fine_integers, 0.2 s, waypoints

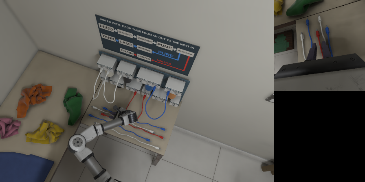R 713 206 59, 12 70 -71, 99 -17 0, 19. Base. Camera 302 -85 1535, 39 10 -91, 24 -97 -1
71293,20649,5876,-19231,-16268,-7976,1901,0,0,0

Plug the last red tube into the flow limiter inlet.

71432,20985,5176,-19064,-16414,-7906,1901,-2,-1,0
